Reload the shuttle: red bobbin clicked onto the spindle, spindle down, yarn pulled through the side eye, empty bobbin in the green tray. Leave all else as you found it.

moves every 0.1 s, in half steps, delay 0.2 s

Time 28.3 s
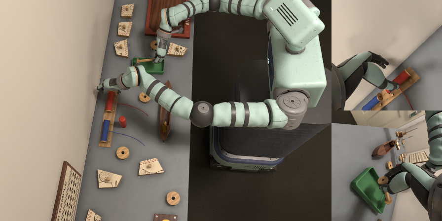C566 R500786442463593500498500400006t513530604i518550605m503548606e568764510 L453784398486599501599514494056t513495605i518426606m503427606e543737352

hold
hold
hold
R504510499500500502500 L502510498500502500500t500496500i500503500m500505500
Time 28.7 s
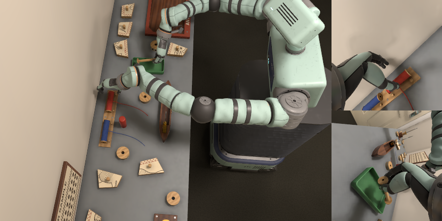C566 R500786442463593500498500400006t513530604i518550605m503548606e568764510 L453784398486599501599514494056t513495605i518426606m503427606e543731354

R504524499501500504500 L497526496t500491500i500509500
R506536497500498508500 L495540495500504500500t500491500i500510500m500505500
R506540497500498512500 L495546493t500497500i500504500m500506500
R504534499501500514500 L499542496498502500500t500497500i500503500
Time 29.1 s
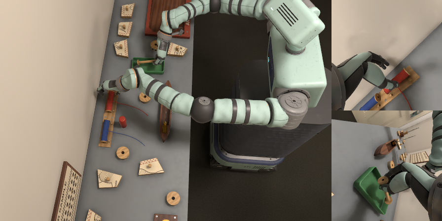C566 R500790441461592500498500400006t513530604i518550605m503548606e569766510 L452788397486599501599514493046t513490605i518432606m503431606e543733355

R504524499501500514500 L504530497t501487498i500510499m500505499
R506516501500500512500e516530497 L506520497t500499500i500502500m500501500
R506510499500500510500 L506512499t500501500
hold
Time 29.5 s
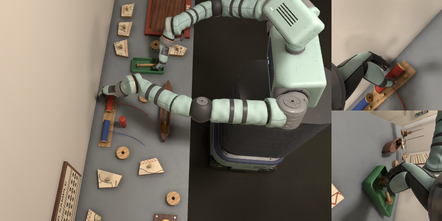C566 R501798441452588501499500400006t513530604i518550605m503548606e573773511 L450797397486599500599514491030t513481604i518440605m503437605e543740358

R500498500500500502500
hold
R502496500
hold
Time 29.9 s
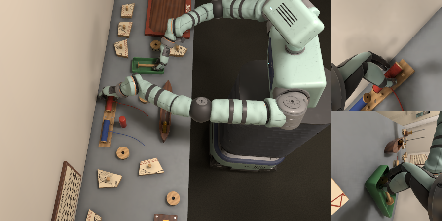C566 R501799441449586501499500400006t513530604i518550605m503548606e575776511 L450798397486599500599514491035t513485605i518437606m503436606e543741359

hold
Rt500504499i500499500m500498499 Lt500495500i500506500m500506500
Rt500499500i500499500m500499500 L506496499500498500500
R502490500i500501500m500501500 L504496499500496500500t500495500i500506500m500506500
R502482500t500499500i500502500m500502500 L504496501t500496500i500506500m500506500
R504470499t500498500i500503500m500503500 Lt500501500i500506500m500506500
R504460497t500497500i500504500m500503500 Lt500501500i500506500m500506500
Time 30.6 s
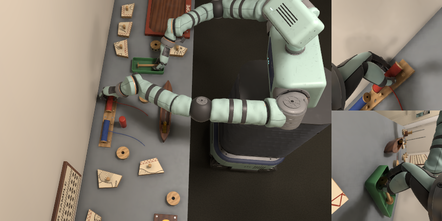C566 R501798441449586501499500400009t513528605i518550605m503548606e575776511 L450799397486599500599514493026t513481605i518443606m503442606e543742360

R505448493498498502500i500502500m500505500 Li500507500m500506500
R508438488499498506500 Li500501499m500507499
R513428481498496511500m501502499 Lt500497499i500503499m500502499
R519424472499494515500 Lt500491499i499504499
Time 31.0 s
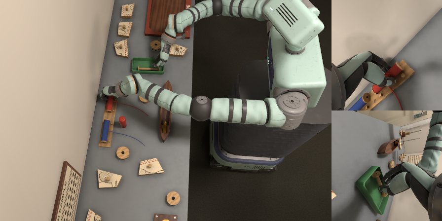C566 R501792441448586500499500400014t513526605i518553605m503552606e573772512 L450798397486599500599514493021t513482605i518448606m503448606e543742360

R527434460497494517500 L507492497t501489498i499505499m500501499
R535448448496492519500 L507484497502498500500i500506498e501492504
R548466434496490521500i500501500 L507468497504498501500i500507498m501504499e499480494
R558484421494490524500 L509450496506500501500
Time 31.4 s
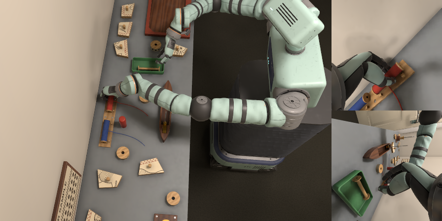C566 R505775435440580497503498400016t513525605i518553605m504554605e570767512 L450798397486599500599514493019t513481605i518449606m503449606e543742360

R565494414495490525500e499548453 L513432493512500500500
R566498410495488527500e501552443 L517414493518500499500
R566500408495488527500e504550438 L524406487524500499500
R566500410495488527500e508546435 L531404482532500498500
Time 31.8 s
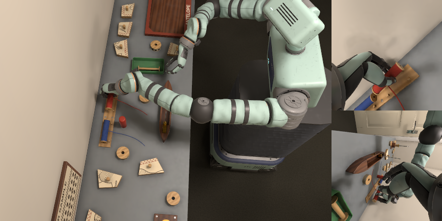C566 R516771418427567490511497401017t513525605i518554605m504554605e569773504 L451788397486599506599514495018t513481605i518450606m504450606e543734354

R562502412495488527500e512546435 L538410476542502498500
R555506414495488527500 L544416473548502497500
R543512416495488527500 L549420470550500496500
R529514421494488530500 L553426471553500498500
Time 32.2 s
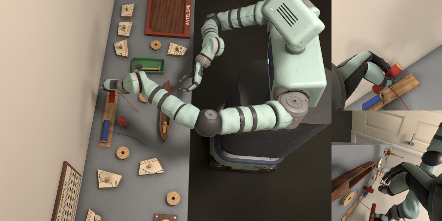C566 R529771397415550481520497402017t513525605i518554605m504554605e570783490 L457769394487595529599514498018t513481605i518450606m504450606e546724336

R519516429494488530500 L555432471555500497500
R510518439495488525500 L559440468554502496500
R504514456496492519500 L565454467556502495500e554516424
R501508475498494513500 L571470466556500497500
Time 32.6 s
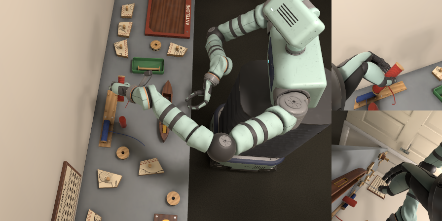C566 R535774379409529471529498404017t513525605i518554605m504554605e574790478 L468752388489577563599512503018t513481605i518450606m504450606e555722316

R502502489499496506500 L576482463555500497500
L582492462553502498500
L583498463551502498500
L581500466548500497500
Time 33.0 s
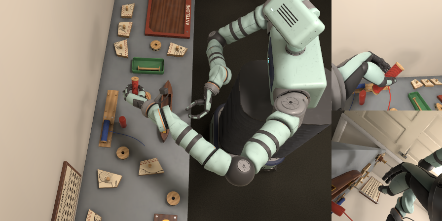C566 R535776371408519466534500406017t513525605i518554605m504554605e575792475 L483744380491545589600507507018t513481605i518450606m504450606e569725299

L577504467540500498500
L571506468530500498500
L559508470520500500500
L548508476514500499500
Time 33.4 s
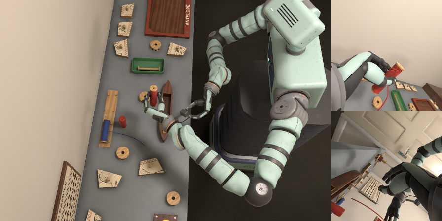C566 R535776371408519466534500406017t513525605i518554605m504554605e575792475 L498743373491515598600502508018t513481605i518450606m504450606e586740287

L533508483508500500500
L522504490504502501500
L511500496
L504498501502500500500
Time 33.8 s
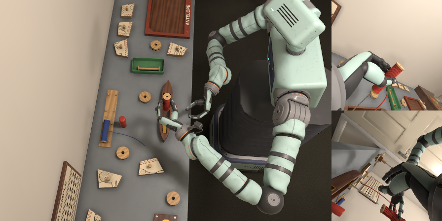C566 R536776371408519466534500406017t513525605i518554605m504554605e574791475 L511745366491502600600500509018t513481605i518450606m504450606e597751283

L502498502
hold
hold
hold
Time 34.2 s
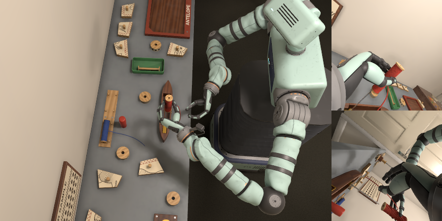C566 R535776371408519466534500406017t513525605i518554605m504554605e575791475 L512746366492500600600500508018t513481605i518450606m504450606e599753283

hold
R503496504 L501498504
L501498506
R503498504
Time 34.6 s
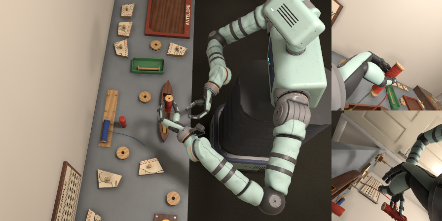C566 R535776371408519466534500406017t513525605i518554605m504554605e575792475 L512746366492500600600500508018t513481605i518450606m504450606e599753283

hold
hold
hold
hold
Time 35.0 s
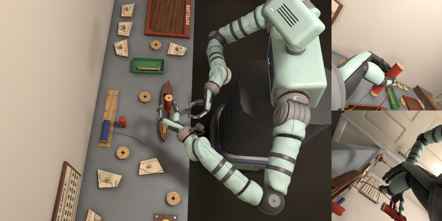C566 R536776372408519466534500406017t513525605i518554605m504554605e575792475 L512746366492500600600500508018t513481605i518450606m504450606e599753283

hold
hold
hold
hold
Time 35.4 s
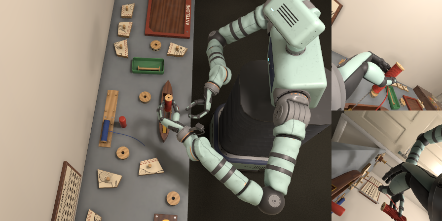C566 R536776372408519466534500406017t513525605i518554605m504554605e575792475 L512746366492500600600500508018t513481605i518450606m504450606e599753283

hold
hold
hold
hold
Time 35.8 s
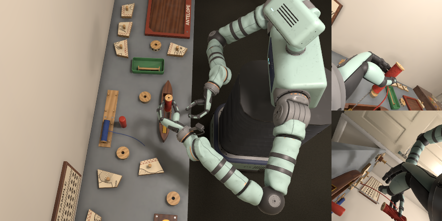C566 R536776372408519466534500406017t513525605i518554605m504554605e575792475 L512746366492500600600500508018t513481605i518450606m504450606e599753283

hold
hold
hold
hold
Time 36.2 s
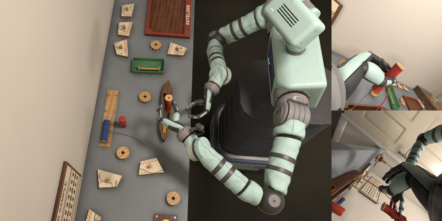C566 R536776372408519466534500406017t513525605i518554605m504554605e575792475 L512746366492500600600500508018t513481605i518450606m504450606e599753283

hold
hold
hold
hold
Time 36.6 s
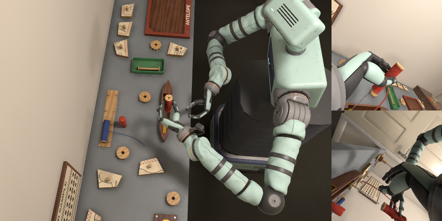C566 R536776372408519466534500406017t513525605i518554605m504554605e575792475 L512746366492500600600500508018t513481605i518450606m504450606e599753283

hold
hold
hold
R498500500t500498500i500502500m500502500 L500498502
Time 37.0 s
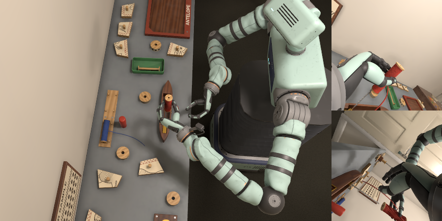C566 R536776372408519466534500406017t513525605i518554605m504554605e575792475 L512746366492500600600500508018t513481605i518450606m504450606e599753283

R491506498498502502500t500497500 L498500502
R484514493499502504500 L498502502500498502500
R480520492499502506500 L498502502500496502500
R476520492499504506500 L498504500
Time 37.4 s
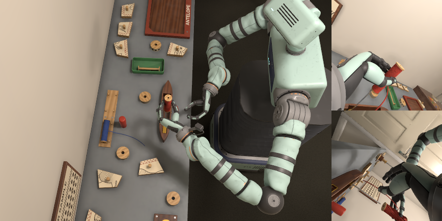C566 R534778371407518467534500406020t513523605i518556605m504556605e575792475 L511746366491500600600500509018t513481605i518450606m504450606e598754283

R478518492499504504500 L500504502498498500500
R480510492 L500504502
R483504495500500502500 L502506502
R483502497 L502508502
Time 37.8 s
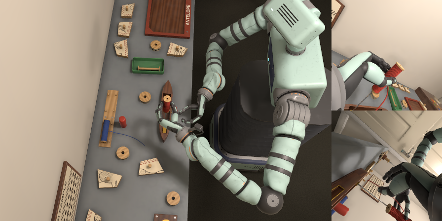C566 R528782369406515469531501405022t513522605i518556605m504556605e576793473 L510748366489500599599501511018t513481605i518450606m504450606e598754283

R485500495 L502506502
R485498495 L502508502
R485498497 L502508502
R489500498
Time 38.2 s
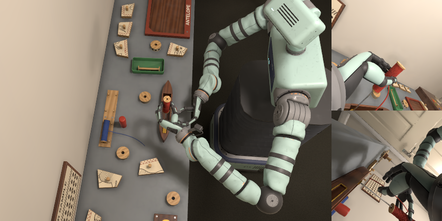C566 R524783367406514469532501405022t513522605i518556605m504556605e575792472 L510750366489500599599501511018t515481605i518450606m504450606e598756284

R494498499
hold
hold
hold
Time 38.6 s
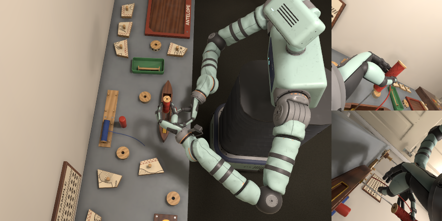C566 R522784367406514469532501405022t513522605i518556605m504556605e573790471 L510751366489500599599501511018t515481605i518450606m504450606e598757284

Lt497492498i500505498m499504497
hold
hold
Lm500503499
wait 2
L502498502
L502494502
L502490502
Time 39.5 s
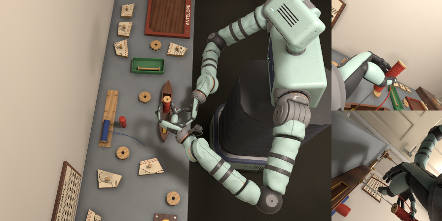C566 R522783367406514469532501405022t513522605i518556605m504556605e573790471 L510751366489500599599501511019t514481604i519450606m503450605e598757284

L503486504
L503486504
L503488504
hold
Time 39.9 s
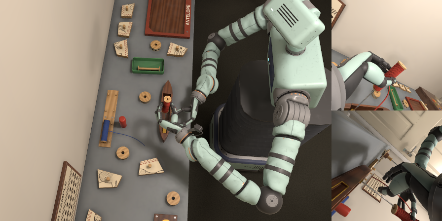C566 R522784367406514469532501405022t513522605i518556605m504556605e573790471 L510750366489500599599501511019t513481604i519450605m503450605e598755284

hold
hold
hold
hold
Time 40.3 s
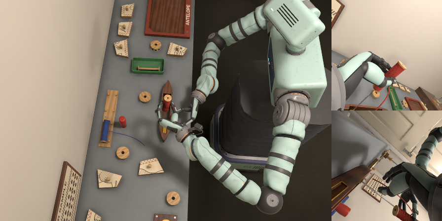C566 R522783367406514469532501405022t513522605i518556605m504556605e573790471 L510748367489500599599501511019t512481604i519450605m503449605e598754284

hold
hold
hold
hold
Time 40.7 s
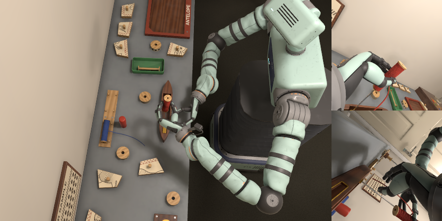C566 R522783367406514469532501405022t513522605i518556605m504556605e573790471 L510748366489500599599501511019t512481604i519450605m503449605e598754284

hold
L502496500
R502498502498500500500 L502498500502500498500
L504498499501500496500
L504498497499500494500
